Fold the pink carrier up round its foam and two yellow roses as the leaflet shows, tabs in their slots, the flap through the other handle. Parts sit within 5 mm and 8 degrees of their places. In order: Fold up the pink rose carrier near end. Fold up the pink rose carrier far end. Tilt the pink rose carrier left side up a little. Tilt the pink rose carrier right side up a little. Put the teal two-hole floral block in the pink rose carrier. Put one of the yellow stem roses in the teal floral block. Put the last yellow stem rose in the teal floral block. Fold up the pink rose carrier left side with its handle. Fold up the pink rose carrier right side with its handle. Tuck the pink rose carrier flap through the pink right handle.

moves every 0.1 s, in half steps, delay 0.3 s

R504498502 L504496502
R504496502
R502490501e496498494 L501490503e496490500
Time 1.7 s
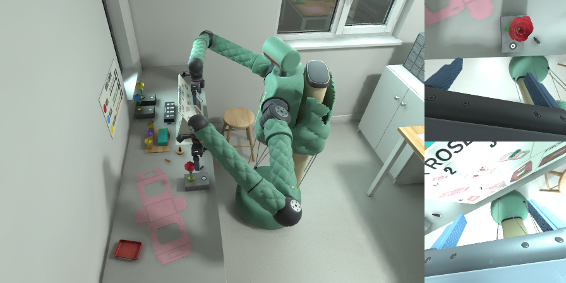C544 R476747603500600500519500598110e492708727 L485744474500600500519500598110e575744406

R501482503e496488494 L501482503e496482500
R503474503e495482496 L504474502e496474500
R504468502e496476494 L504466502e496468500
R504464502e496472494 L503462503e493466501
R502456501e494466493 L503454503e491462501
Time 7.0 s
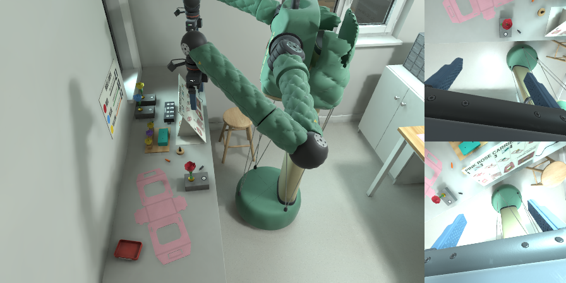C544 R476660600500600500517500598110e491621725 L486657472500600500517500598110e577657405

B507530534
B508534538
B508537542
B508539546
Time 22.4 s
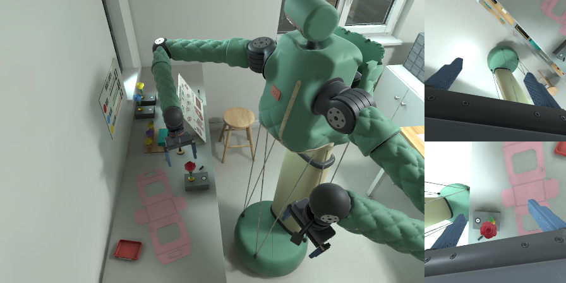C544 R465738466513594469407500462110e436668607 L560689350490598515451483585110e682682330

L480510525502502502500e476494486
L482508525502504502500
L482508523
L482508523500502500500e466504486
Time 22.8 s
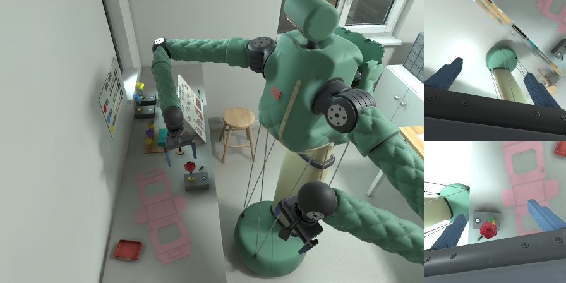C544 R465738466513594469407500462110e436668607 L554692354491598516452482586110e677682328

L482508525500504500500e464502486
L482506525e463508488
L482506523500502502500e467508489
L484506524500502502500e465510490
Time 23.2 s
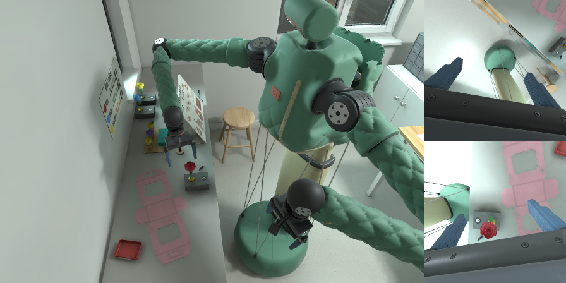C544 R465738466513594469407500462110e436668607 L550695359491598516454481587110e672680325

L484506524498504500500e466508486
L484506524e459506487
L486504524500502500500e461506490
L486506524500502500500e469506489
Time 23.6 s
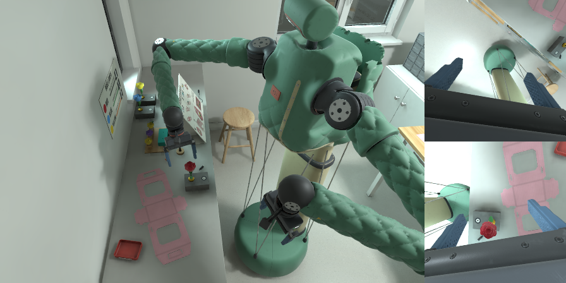C544 R465738466513594469407500462110e436668607 L545697364491598516456481588110e667679323

L486506522498504500500e467506489
L489504520e465502490
L489504520498502500500e469498489
L491504521498502500500e467498491
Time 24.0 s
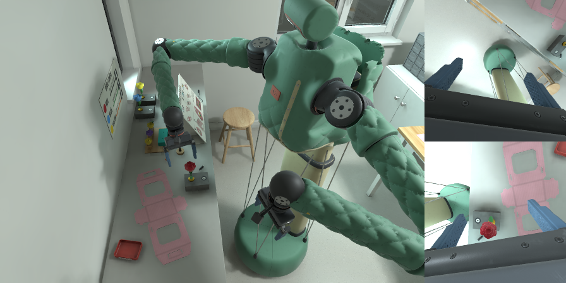C544 R465738466513594469407500462110e436668607 L542699368492598516458482589110e662677321

L491504521498502500500e467496491
L491504519498502500500e469494491
L493504517498502500500e473494492
L495504517498502500500e475492492
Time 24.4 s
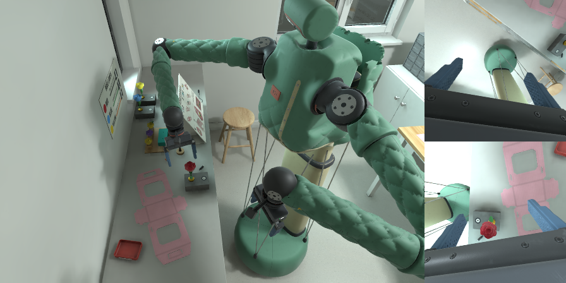C544 R465738466513594469407500462110e436668607 L539701372493599514460484590110e657675319

L496502515496502499500e473494492
L494502515496502499500e471492491
L496504515e475492494
L498504514498502498500e477490492
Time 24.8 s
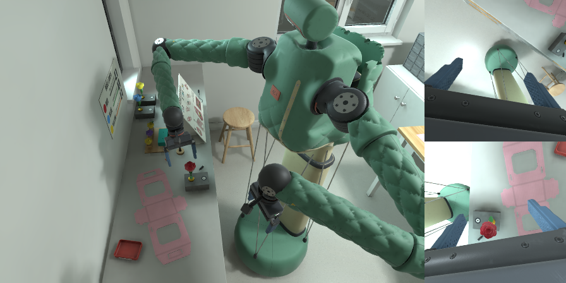C544 R465738466513594469407500462110e436668607 L537702376494599513461486591110e654671317

L498504514496502497500e473492492
L498502512e475488494
L498502512498500500500e479486495
L498502510496500499500e477488494
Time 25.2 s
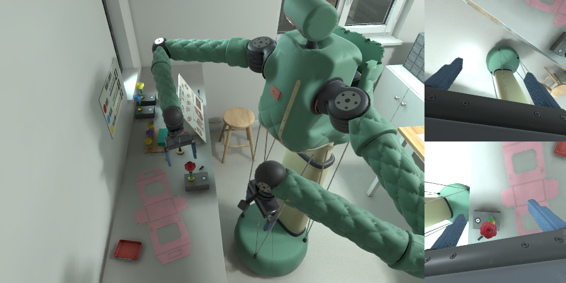C544 R465738466513594469407500462110e436668607 L536704378495599511462488592110e650668316

L500502510e481492495
L501502508498500500500e480488497
L501502506498500498500e481484495
L501502506496502497500e481484493
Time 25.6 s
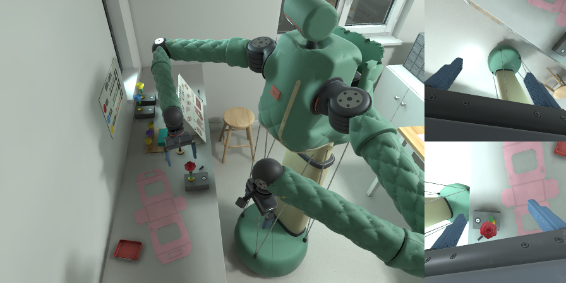C544 R465738466513594469407500462110e436668607 L535705380496600508463491592110e647664315

L501502506e483490495
L503500507498500500500e482490499
L503502507496500499500e485488496
L503502507e482488497
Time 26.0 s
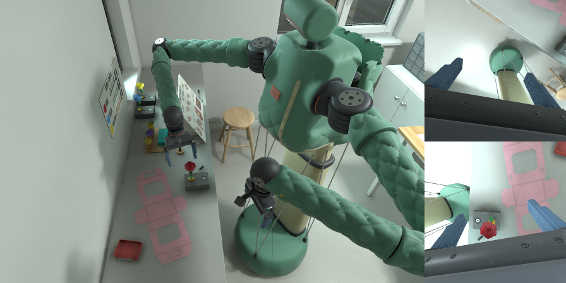C544 R465738466513594469407500462110e436669607 L535706381497600507463493593110e645660314

L503500505498500500500e482490499
L503500505e488488498
L503502505498500500500e486490498
L504500503496500497500e485494496
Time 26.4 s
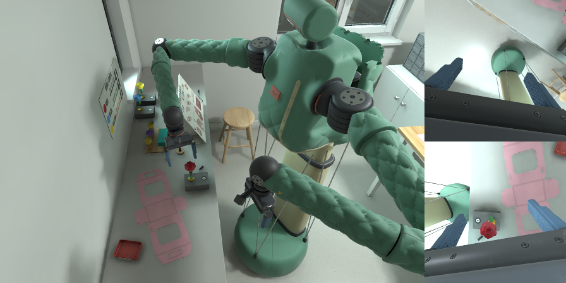C544 R465738466513594469407500462110e436668607 L535707382498600504463495593110e644657314

L504500503e486492496
L504500503498498500500e488492498
Le490494498
L504500503498500500500
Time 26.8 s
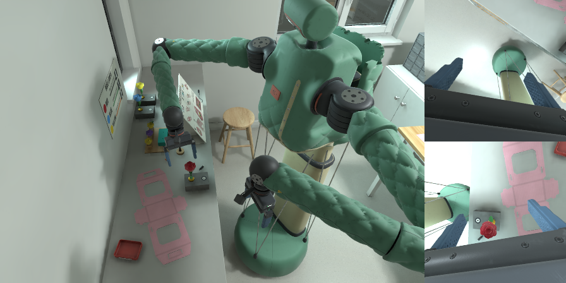C544 R465738466513594469407500462110e436668607 L536708382499600503463497593110e643655313

Le485490496
L504500503498500498500e486488496
Le484488497
L501498504
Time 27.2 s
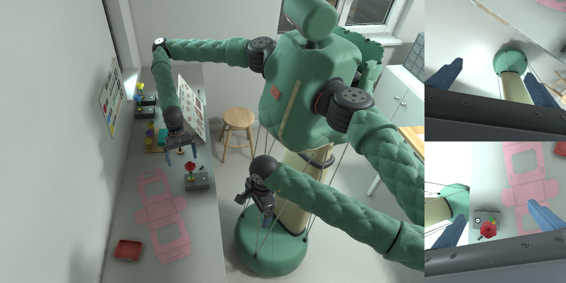C544 R465738466513594469407500462110e436668607 L536709382499600502463498593110e643653313

hold
L504498503
L504498503498500500500e488494496
hold
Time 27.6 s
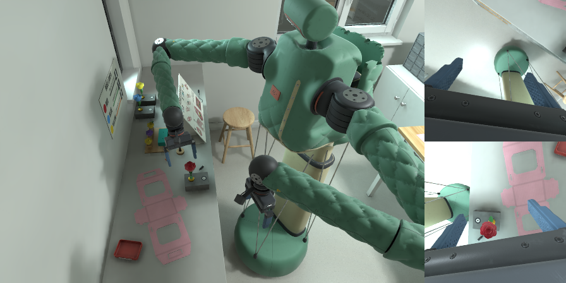C544 R465738466513594469407500462110e436668607 L536709382500600501463499593110e642651313

L502498502
hold
hold
hold
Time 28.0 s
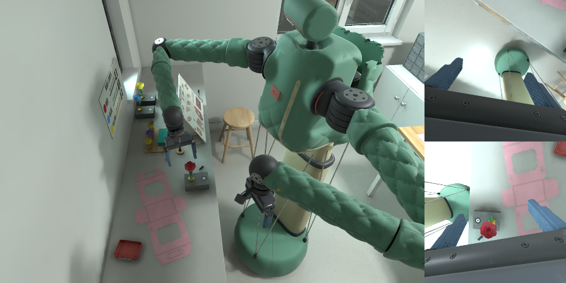C544 R465738466513594469407500462110e436668607 L537709382500600500463500593110e642650313

hold
hold
L503494505
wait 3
R479518507 L473512514
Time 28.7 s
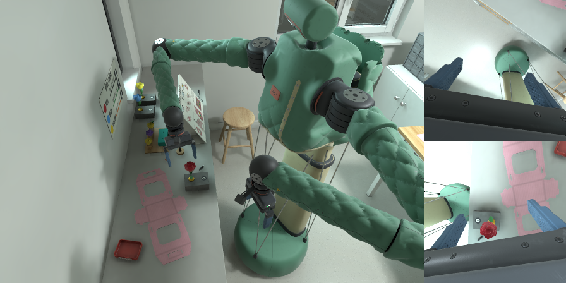C544 R465738466513594469407500462110e436668607 L537709382500600500463500593110e642650313

R456542511 L445528528
R437558514 L423540536
R431562515 L415542539e377514495
R428564517e504516503 L414544543
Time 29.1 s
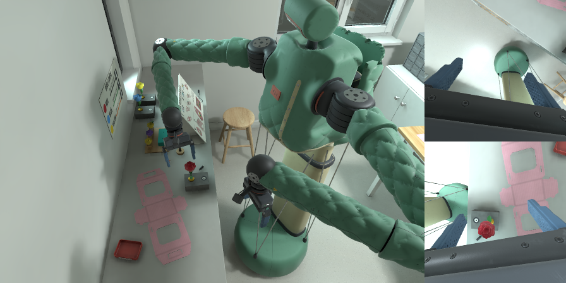C544 R462740467513594469407500462110e437669607 L533711384500600500463500593110e639650313

R432562518e502514498 L418540542
R435560516e501518494 L423540540
R437560516e500522490 L421542538
R435562514e496520485 L419544538
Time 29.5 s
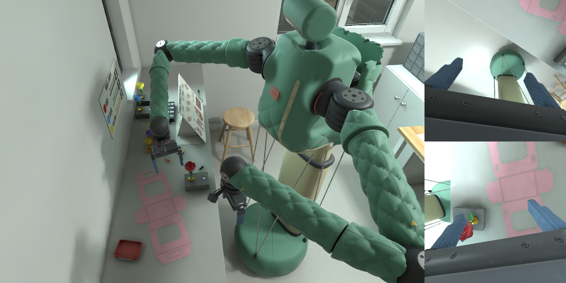C544 R446755470514594469408501462110e438673610 L514721392501600500462500593110e613654312

R435564512 L417542537
R442572511 L417544537
R454580509 L417544537
R475586506 L419542538
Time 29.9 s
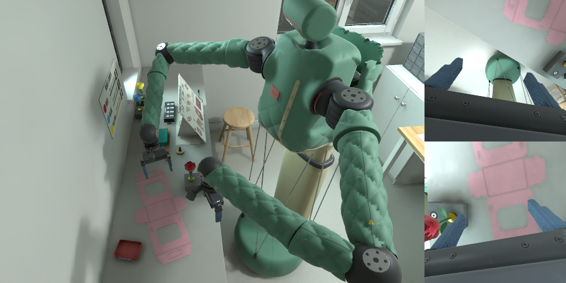C544 R431769473514594469407501462110e439676610 L496731401501600500462500593110e590659315

R491588503e495540465 L421542538
R500580500 L419542538
R502562500 L420542534e416528547
R504536499 L417544535e415532553
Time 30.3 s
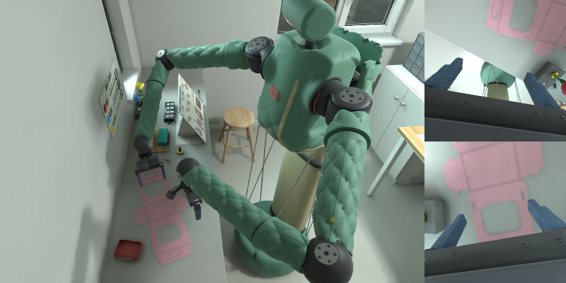C544 R422788475514594469407501462110e439683606 L477742410501600500463500593110e569666322

R504508501 L419542536e421532554
L419542538e420534560
L419542538e423534563
L417542535e427534565
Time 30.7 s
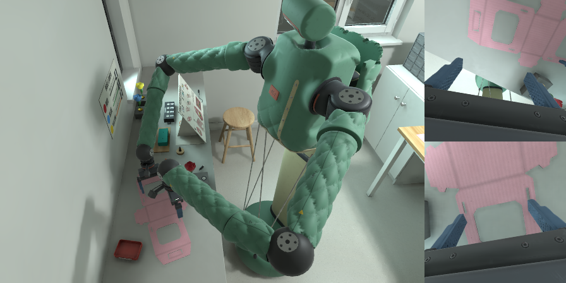C544 R422800475513594468407500462110e439689602 L458752418501600500463500593110e551672332

L415542535e428534570
L417542535500498502500e430534574
L417542535e431536580
L420540534e434534583
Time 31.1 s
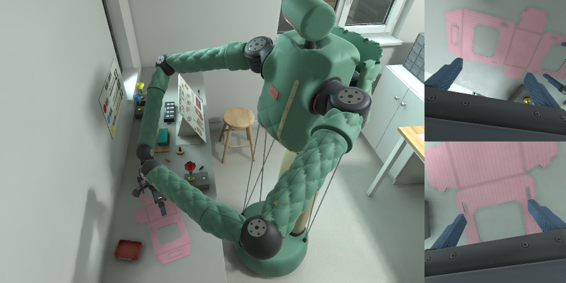C544 R422800475513594468407500462110e439689602 L440762427501600500463500593110e536678345

L419544536e435534589
L426554533
L435564526
L457580517
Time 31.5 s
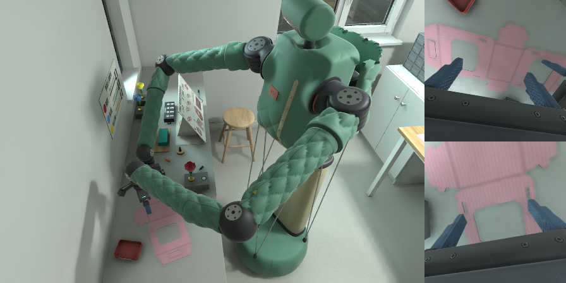C544 R422800475513594468407500462110e439689602 L421772435501600500462500592110e522684360

L481590507e479556566
L496588499e490550553
L501568496e495542544
L505538497
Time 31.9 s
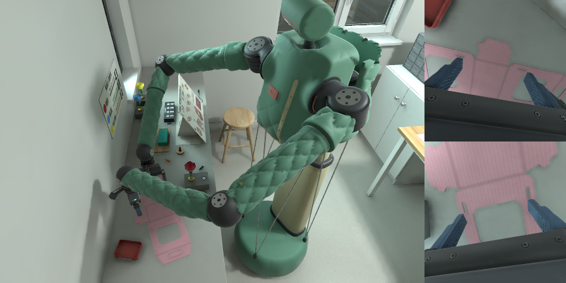C544 R422800475513594468407500462110e439689602 L408789441501600500462500592110e513693377

L504510499
L502498500500500502500
hold
hold
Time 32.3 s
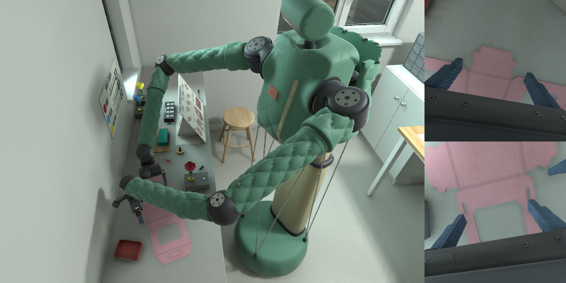C544 R422800475513594469407500462110e439689602 L408801441501600500462500592110e512701383

L504496499
R503496496
R505496495
hold
hold
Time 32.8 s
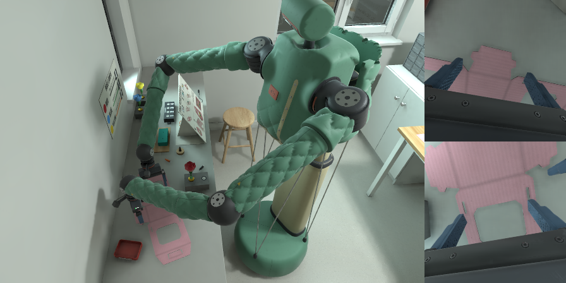C544 R422800475513594468407500462110e439689602 L408802441500600500462500592110e512701383

hold
R502522498 L502522498
R503544496498500502500 L503544494500502500500
R502544498 L505542497
R504530501 L503526496
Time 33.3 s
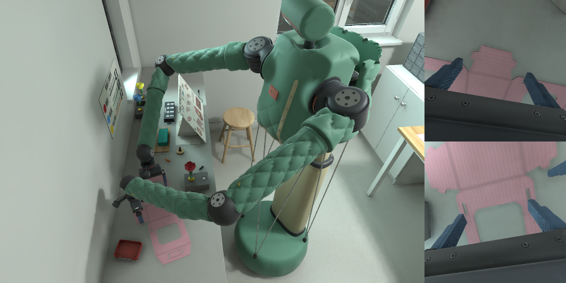C544 R423800474513594468407500462110e439689602 L408802441500600500462500592110e512701382

L504512499
R504502501
hold
hold
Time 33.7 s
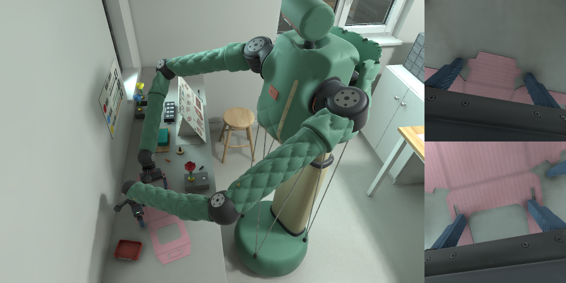C544 R422809474513594467407499462110e440694599 L408810440500600500463500593110e513706386

L502500500500500500481
hold
hold
hold
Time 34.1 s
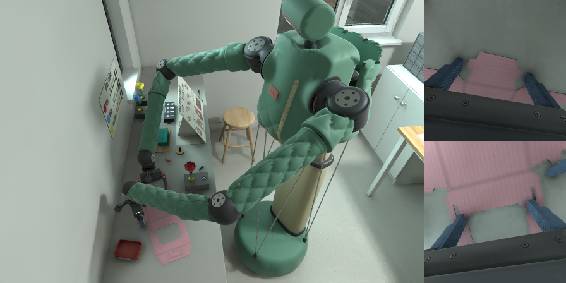C544 R422809474513594468407500462109e440694599 L408810440500600500463500593110e513706386

hold
hold
L504500499500500500494
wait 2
L504496501496500510500
L502492500493500519500e501494494
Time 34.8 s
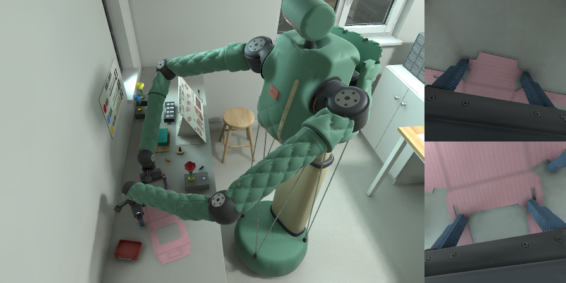C544 R422809474513594468407500462109e440694599 L408810440500600500463500593095e513706386

L504490499490500525500e500490488
L504488501488500526500
L506486501487502530500
L506484501487502532500
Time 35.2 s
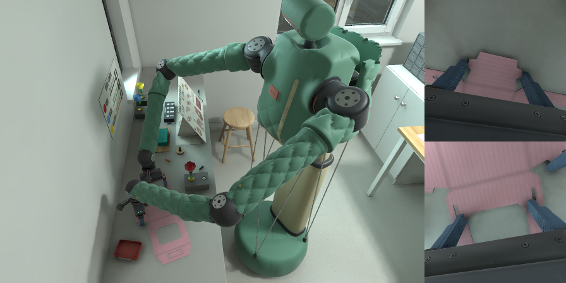C544 R422809474513594468407500462109e440694599 L408810440491599496462500593095e514705383

L506486501487502530500
L508488501490502527500
L506490503493502517500e502504502
Le494502509
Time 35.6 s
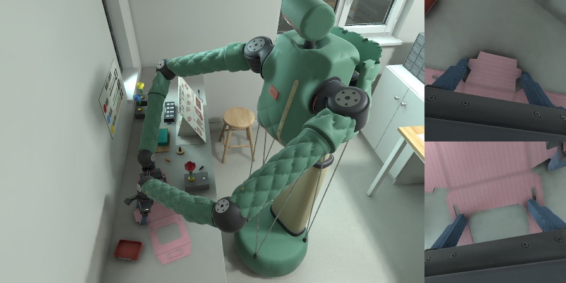C544 R422809474513594468408500462110e440694599 L408808440468594486462501592095e517702377

L504496503
hold
L504496501502500502510
R504506499 L504496501502500500508
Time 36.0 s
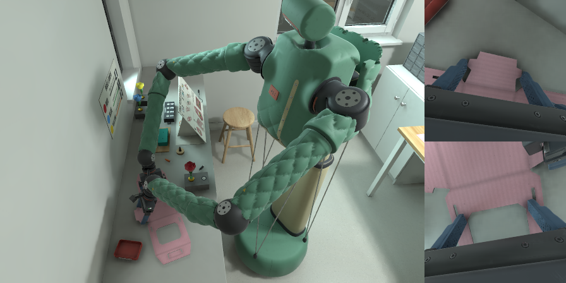C544 R422809474513594468407500462110e440694599 L408807440458589482462501593095e518702375

R504508499 L504498501
L504500501504502488500
L502506498510500477500
L498506498513500472500e479500533
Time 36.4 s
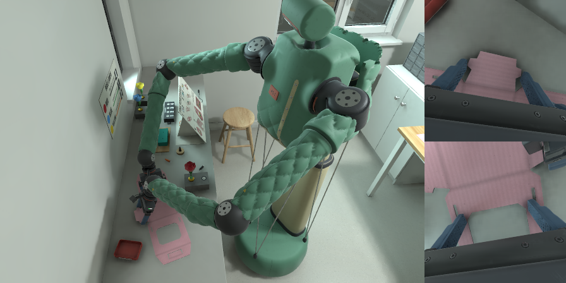C544 R422809474513594468407500462110e440694599 L409807441458589483462500593103e518703375

L500506500513500472500
L500504498511500471500
L502506498511500471500
L500502498512500474500
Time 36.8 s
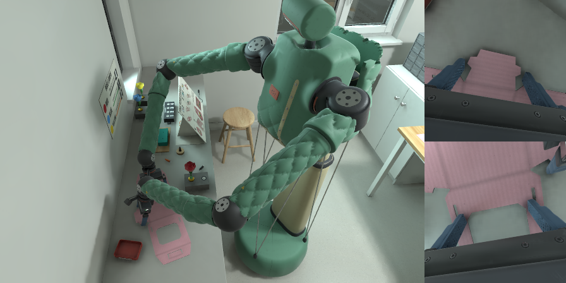C544 R422809474513594468407500462110e440694599 L408808441474596489463500593103e516702377

L503502496512500474500
L502500500507500483500
hold
hold
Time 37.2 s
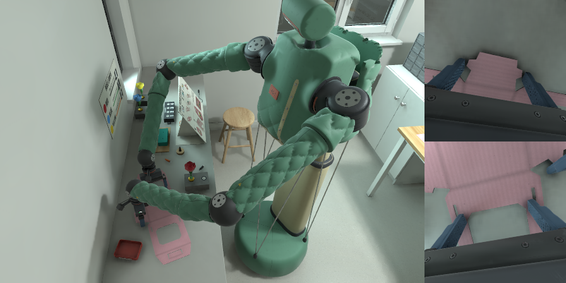C544 R422809474513594468407500462110e440694599 L408810440495600498463500593103e513704383

hold
L504498499500500500490
hold
hold
